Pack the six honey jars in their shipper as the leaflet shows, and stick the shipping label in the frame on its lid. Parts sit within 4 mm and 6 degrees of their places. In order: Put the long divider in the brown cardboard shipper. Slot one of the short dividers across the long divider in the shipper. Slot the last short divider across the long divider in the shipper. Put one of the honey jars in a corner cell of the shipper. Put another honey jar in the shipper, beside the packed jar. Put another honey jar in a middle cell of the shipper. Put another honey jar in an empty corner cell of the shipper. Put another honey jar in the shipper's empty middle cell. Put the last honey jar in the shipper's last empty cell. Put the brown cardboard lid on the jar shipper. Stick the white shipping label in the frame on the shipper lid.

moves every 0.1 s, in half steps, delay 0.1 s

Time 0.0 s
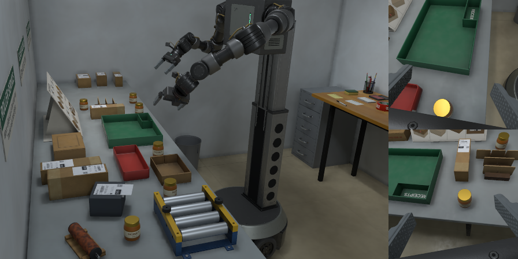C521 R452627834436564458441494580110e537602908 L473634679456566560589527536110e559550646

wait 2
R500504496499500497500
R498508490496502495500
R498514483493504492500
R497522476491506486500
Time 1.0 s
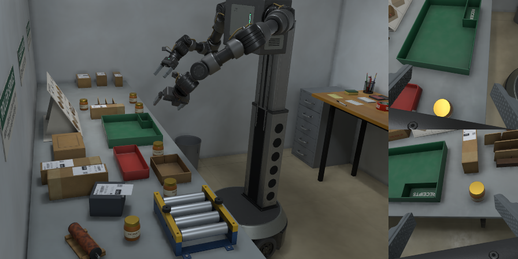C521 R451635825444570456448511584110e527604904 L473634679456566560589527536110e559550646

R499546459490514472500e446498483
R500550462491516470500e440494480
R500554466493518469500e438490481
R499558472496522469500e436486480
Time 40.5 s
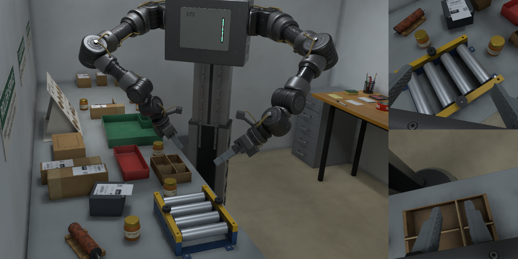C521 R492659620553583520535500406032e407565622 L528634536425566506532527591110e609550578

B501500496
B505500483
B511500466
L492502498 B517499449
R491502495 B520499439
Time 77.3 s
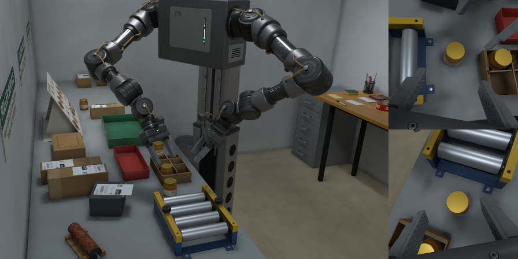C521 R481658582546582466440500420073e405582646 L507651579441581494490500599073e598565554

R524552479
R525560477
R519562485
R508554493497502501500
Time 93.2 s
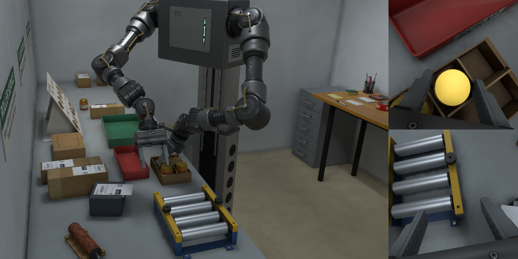C521 R474651555524577441408500462073e415585642 L473678623453585522542500591056e555602567

R440500541500510500500 L498442499
R425498553498514499500 L496424498500498500460
R416500562500516500500 L495420475500490500460
R413500563500516500500 L495422445501482503460
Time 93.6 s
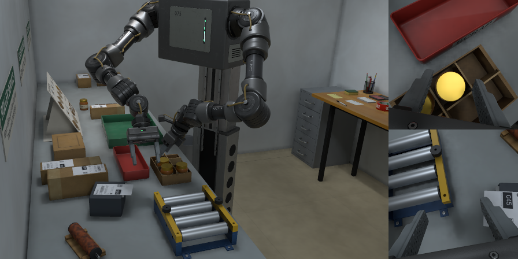C521 R463651562520577439405500468073e405586650 L473667622452585522541500591056e554598563

R415500559500516500500 L492440417502472505460
R418500559500516500500 L489460400503466506461
R418500559500514500500 L484478392502464505500
R414500561500514500500 L479486388499462506500
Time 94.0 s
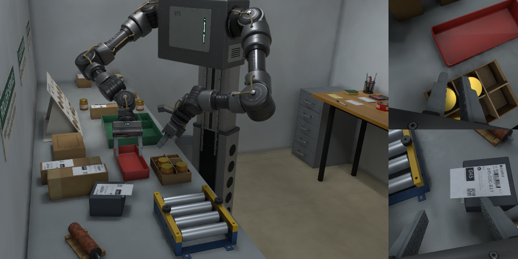C521 R443651577512577437402500481073e388586668 L471653604446583512521500598002e560587555

R414500561500516500500 L478490403500466504500e520480488
R418500559500516500500 L482494425501472503500e509486491
R430500552500512500500 L488496453499482502500e503492495
R446500539500510500500 L497500480
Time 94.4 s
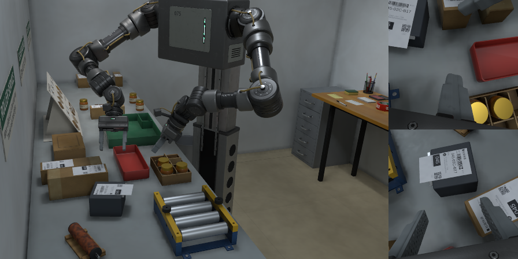C521 R427651588506577436400500490073e380585680 L468651587442582500500500600000e563585554

R470500523
hold
R500500500
L500500500
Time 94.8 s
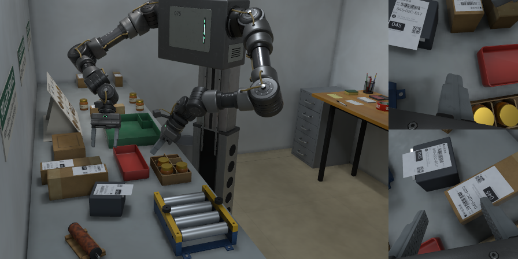C521 R420651594503577436400500495073e377583687 L467651584442581498497500600000e563584554

hold
hold
B500500499
B501500492
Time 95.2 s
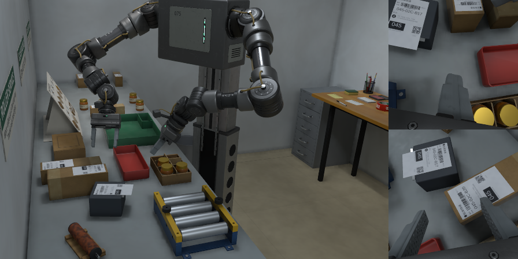C521 R420651593503577436400500495073e377583687 L467651584442581498497500600000e563584554

B503500480
R497500501 L497498501 B505500466
B507500454
B509500444
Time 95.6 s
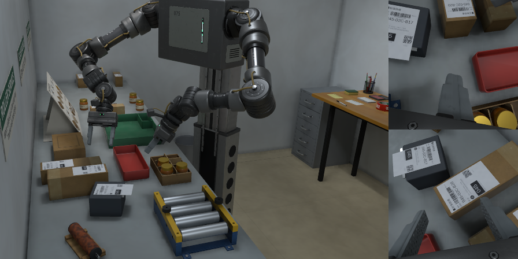C521 R413651599499577436400500502073e376583694 L459651587442581502504500600000e555584551

R496500503 B510499435
R499498502500502500500 L499500502 B511499428
R501498503 L499500502 B511499424
R501500503 L499500502500502500500 B512499423
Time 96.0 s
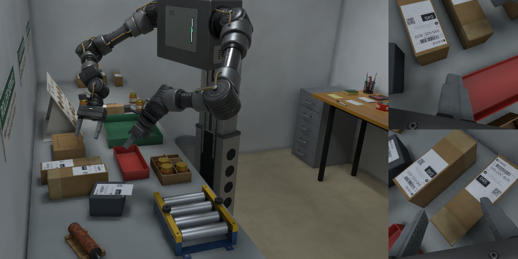C521 R392651621484577438403500525073e378583724 L435651599444581515526500597000e517584542

B512499422
B512499423
B511499429
B510499435
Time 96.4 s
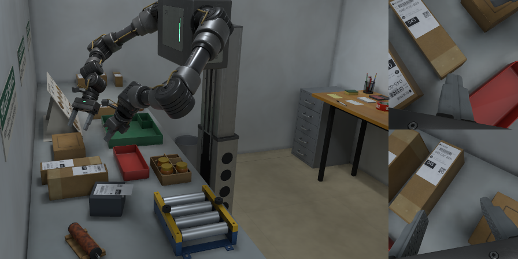C521 R378651644472577442410500543073e384583744 L415651614448581526545500589000e490584541

R503498499 B509499442
B507500452
B506500464
R502498496 L502500496 B504500475
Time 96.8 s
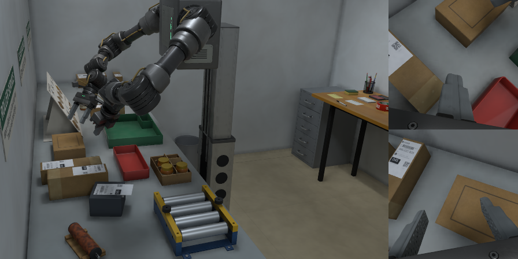C521 R371651665463577448418500557073e393583764 L403651629453581534559500581000e462584545

B502500489
R500500496500498500500 L503500495500498500500
R502500496 L504500497
hold
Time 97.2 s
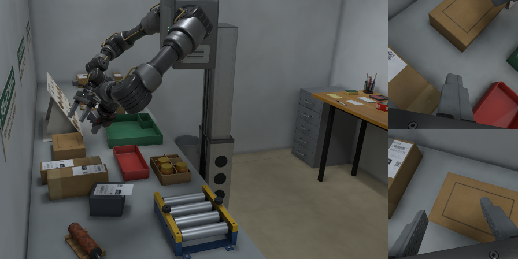C521 R370651668462577448419500559073e396583768 L401651631454581535561500579000e456584546

hold
hold
R492500528500508500500
R487500559500516500500
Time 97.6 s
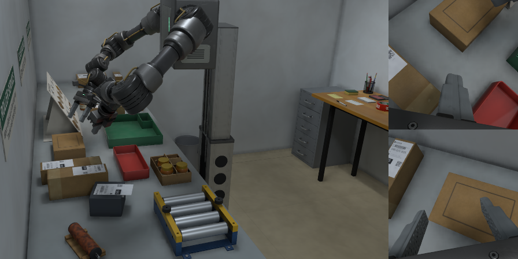C521 R369651670461577449420500561073e396583769 L401652631454581535561500579000e456584547

R483500586500524500500
R479502602500528500500
R476504607500528500500
R476504602500528500500
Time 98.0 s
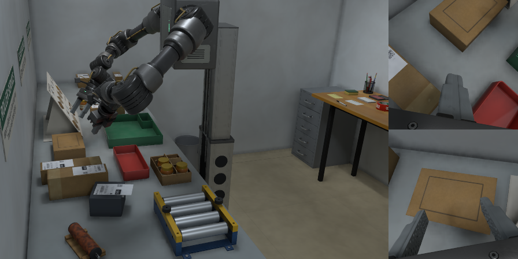C521 R366651686454577456431500573073e401582779 L401651631454581535561500579000e456584546

R477504592500526500500
R484504575500522500500
R489502555502516501500
R491502538502510501500
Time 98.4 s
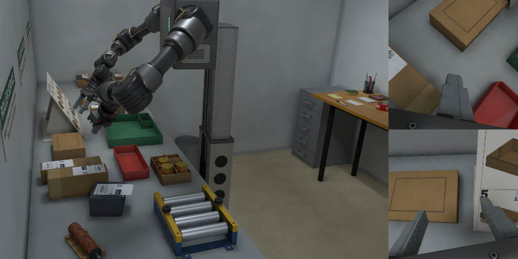C521 R362652706446577465446500584073e408579793 L401651631454581535561500579000e456584546

R492500528500508500500
R493502530500508500500
R489502546500512500500
R486502570500518500500e517480532
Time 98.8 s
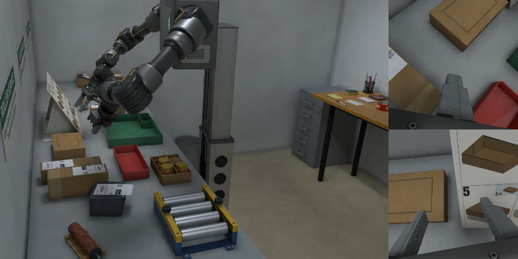C521 R360653711445577468450500587073e409578795 L401652631454581535561500579000e456584546

R481502594500526500500
R478504608500530500500
R477506614500532500500
R476504616500532500500
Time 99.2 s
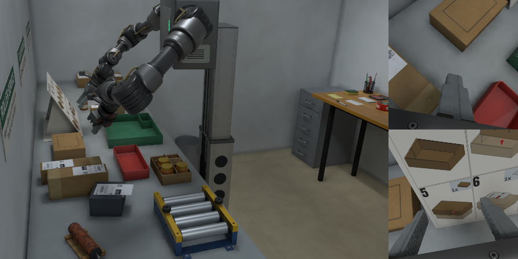C521 R356653731440577479467500594073e414573803 L401651631454581535561500579000e456584546

R478504617500532500500
R478504615500530500500
R478504615503530499500
R477504614501532498500
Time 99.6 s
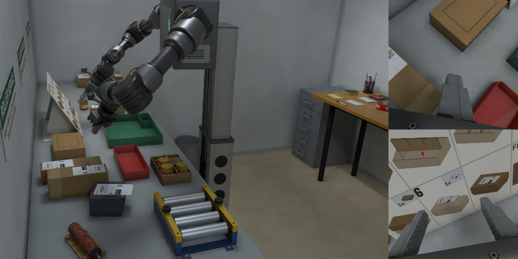C521 R350654758437577495492500600073e422567812 L401651631454581535561500579000e456584546

R478504612500532500500
R479504611500530500500e511478514
R483504597500526500500
R485500580502522501500
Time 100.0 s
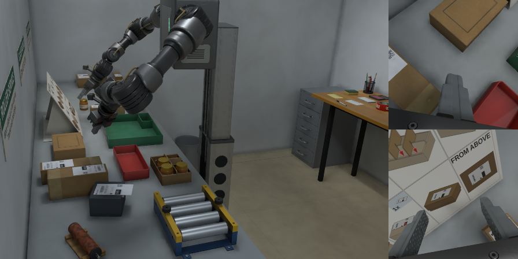C521 R346655778437578507511500599073e424564815 L401651631454581535561500579000e456584546

R491502552502516501500
R494500533500510500500
R495500527500508500500
R494500533500508500500
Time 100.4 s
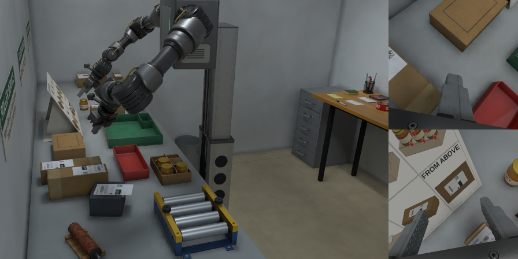C521 R344656789438577514522500598073e425562816 L401651631454581535561500579000e456584547

R492502550500514500500
R489502569501520498500
R485504589501524498500
R482504599500526500500
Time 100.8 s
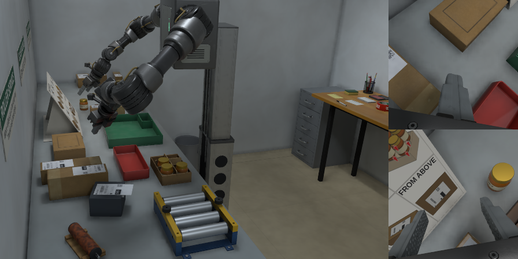C521 R342656803441578522534500594073e426562816 L401651631454581535561500579000e456584547

R483504606500528500500
R482502603500530500500
R486502587500526500500
R489502564502518501500
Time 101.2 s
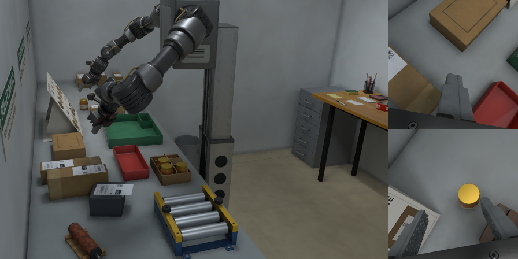C521 R338657822446578532551500586073e425562816 L401651631454581535561500579000e456584547

R494500533502508501500
R499498511500504500500
hold
hold
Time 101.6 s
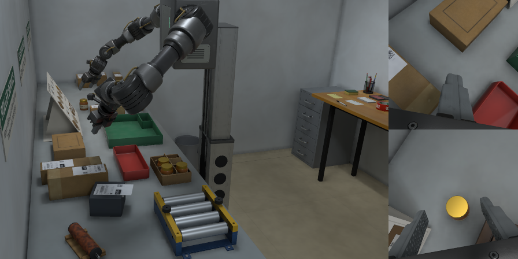C521 R338657828448578535556500583073e424564814 L401651631454581535561500579000e456584547

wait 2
R498500499
hold
R498500499
hold
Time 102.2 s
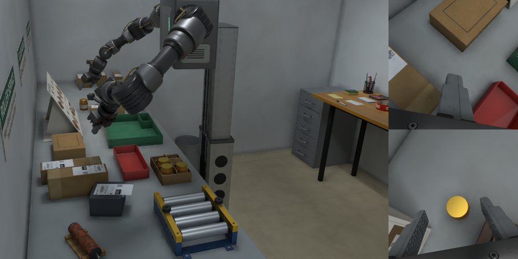C521 R337657828448578535556500583073e423564814 L401651631454581535561500579000e456584547

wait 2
R493516505500500500492
R485534512
R478554516
R477564518
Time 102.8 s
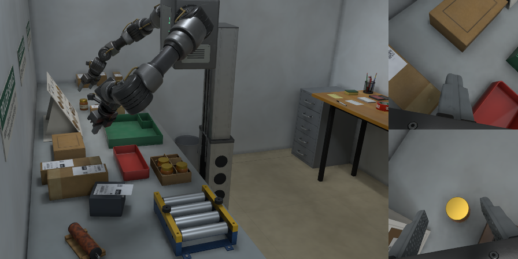C521 R336660829448578535556500583072e421567812 L401651631454581535561500579000e456584547

R485564512502500501500
R493556505
R499544502
R500532500
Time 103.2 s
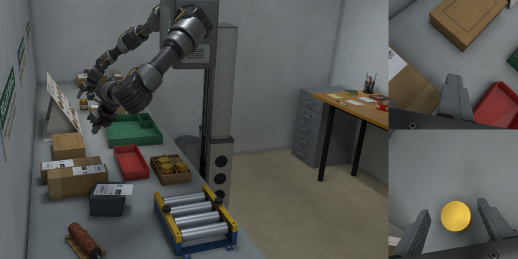C521 R332674832448578535556500583065e415579800 L401651631454582535561500579000e456584547

R500518500
hold
hold
R503500499500500500471
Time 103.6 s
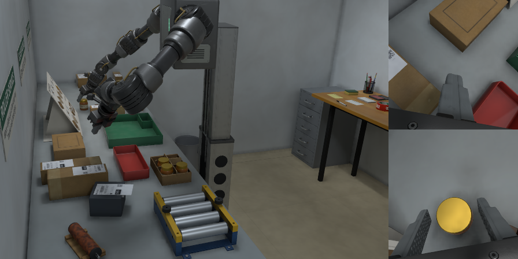C521 R332678832448578535556500583065e415582797 L401651631454581535561500579000e456584547

hold
hold
hold
hold
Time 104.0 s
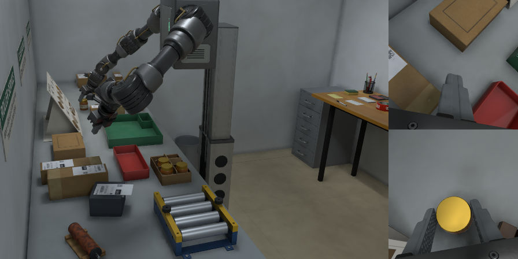C521 R332678832448578535556500583046e415582798 L401651631454581535561500579000e456584547

hold
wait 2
R500482500
R500462500
R499438502
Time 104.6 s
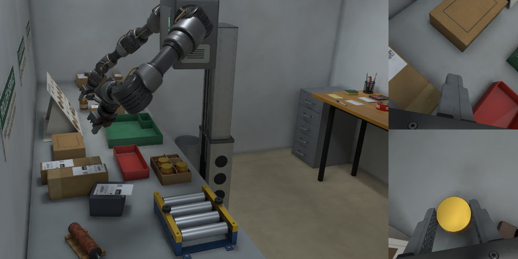C521 R332676832448578536556500583045e415581799 L401652631454581535561500579000e456584547

R500420500
R502402496
R504396488500496500500e524422553
R507412465500486500500
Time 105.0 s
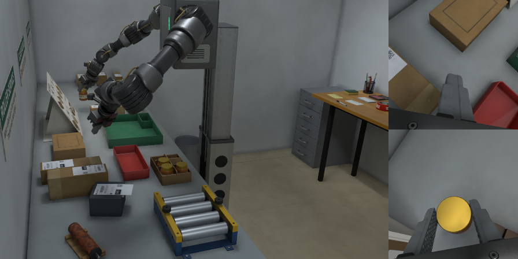C521 R332659831448577535556500583045e419569809 L401651631454581535561500579000e456584547

R515440440500474500500
R522466419500466500500
R528480411500462500500
R529490409500460500500
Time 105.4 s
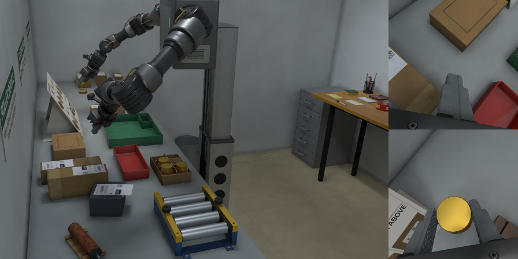C521 R336648818442578525539499592045e425558817 L401651631454581535561500579000e456584547

R529492409498460499500
R534492409498460499500
R537492411500460500500
R538494414499460502500
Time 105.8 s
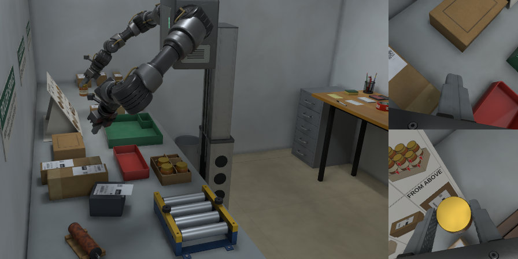C521 R343646800438578508511499599045e430554821 L401651631454581535561500579000e456584547

R540494415499460502500
R542494416500460500500
R544494415500460500500
R548494417498460499500
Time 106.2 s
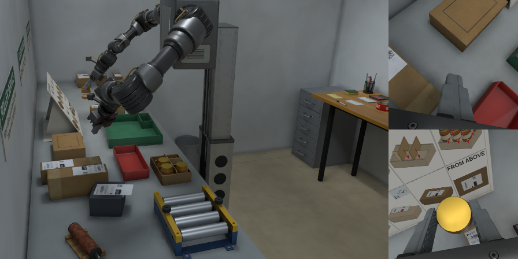C521 R352645780438578487479499598045e433552823 L401651631454581535561500579000e456584547

R548494421498462499500
R550496420500460500500
R552496421500460500500
R554496422500460500500
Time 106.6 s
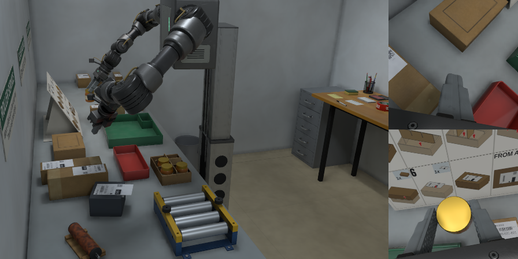C521 R363644763444578471452499588045e434552823 L401651631454581535561500579000e456584547

R556498423500462500500
R559500422500460500500
R559498425498460499500e489504494
R561498426498460499500
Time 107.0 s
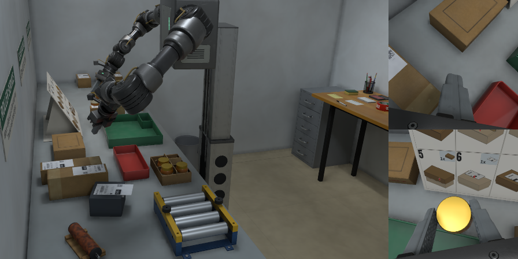C521 R375644748455578456430500571045e433553823 L401651631454581535561500579000e456584547

R562498424500462500500
R564500425500462500500
R564500425500460500500
R564500425500460500500
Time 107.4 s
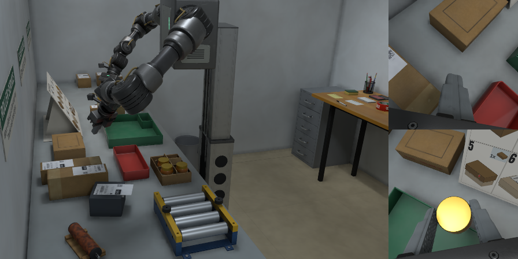C521 R386644734467578447415499552045e431556821 L401651631454581535561500579000e456584547

R567500424500460500500
R566500426499462497500
R568502425499460497500
R567502427500462500500e459532461
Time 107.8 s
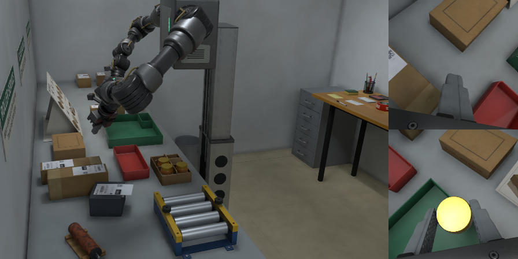C521 R402644716486578439402500522045e424564815 L401651631454581535561500579000e456584546

R570502426500462500500
R569502423500460500500
R570502422500460500500
R569502423500460500500
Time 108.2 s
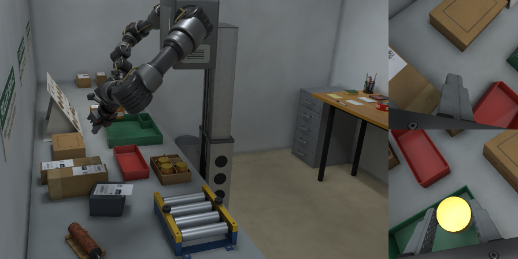C521 R414645703502578438400500497045e417569807 L401651631454581535561500579000e456584547

R569502423500462500500
R570502422498462499500
R569504423500462500500e447536403
R570504422501460498500e445532388
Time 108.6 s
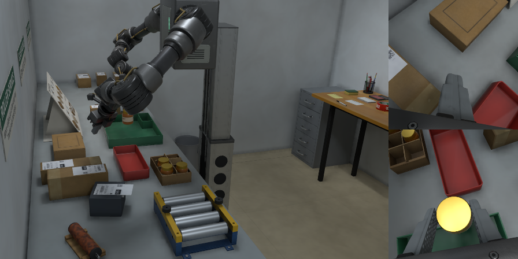C521 R429646686519578440405500469045e407579791 L401651631454581535561500579000e456584546

R568504421501460498500e451530382
R565504423500462500500e463528381
R560502428500466500500e471522386
R563502427500464500500e477518375
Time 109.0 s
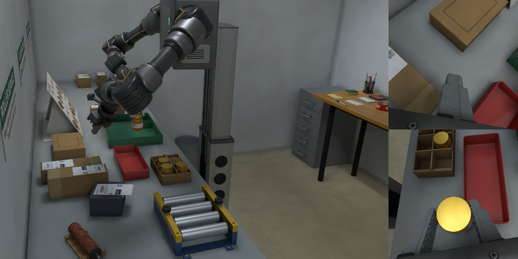C521 R443647670535578448417500444045e397586767 L401651631454581535561500579000e456584547

R566504421500462500500e483514365
R566504417500462500500e493510361
R567504415500462500500e504506358
R567504415500462500500e513500358
